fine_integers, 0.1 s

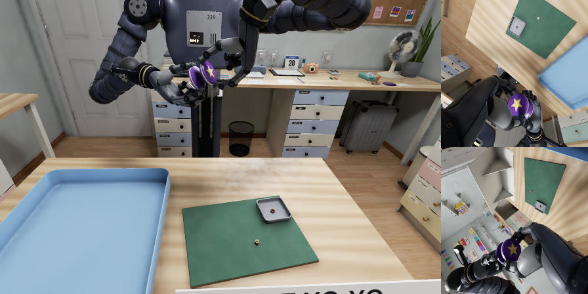R 483 2 352, 26 83 50, 46 35 -82, 48, tips 16 18 123, 23 83 128, 7 80 125, -10 43 56, -22 42 51. L 497 41 373, -26 -83 -50, 17 -54 82, 47, tips 16 -14 124, 24 -76 125, 6 -76 125, -10 -40 60, -21 -40 54. Base. Camera 1038 56 504, -85 2 -52, 0 100 4
48250,196,35248,-10640,-184,-5796,4825,1618,1810,12343,2304,8254,12785,694,8015,12474,-982,4310,5593,-2194,4222,5080,49707,4082,37312,21117,300,-3821,4692,1560,-1413,12444,2399,-7633,12546,618,-7576,12524,-952,-3987,5998,-2088,-4001,5448,0,0,0

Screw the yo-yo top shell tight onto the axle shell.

48377,222,35179,-10354,2092,-1780,3354,1626,5104,11262,2342,7812,12779,588,5349,11461,-993,4331,5587,-2159,4223,5071,49688,4087,37309,20703,-3141,-1801,3207,1822,-5161,11420,2170,-5555,12080,583,-5602,11916,-959,-3990,5863,-2064,-3984,5350,7,-2,-2
